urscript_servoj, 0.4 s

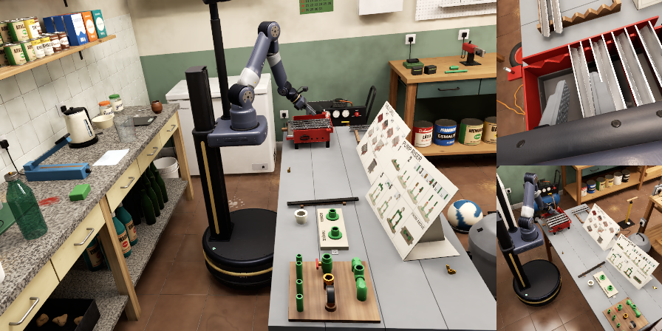R joints -45 43 118 -117 34 -25, 435 223 165, 71 2 -70, 3 -100 1, 29. Torso joints 586. Base. Camera 405 -1937 914, -16 88 -44, 99 13 -10
servoj([-0.7894, 0.7424, 2.0601, -2.0426, 0.5863, -0.4375])
rq_move(189)
set_torso([0.586])
set_base([0.000, 0.000, 0.0000])

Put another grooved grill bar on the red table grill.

servoj([-0.6611, 0.8168, 1.8316, -1.9642, 0.4899, -0.6591])
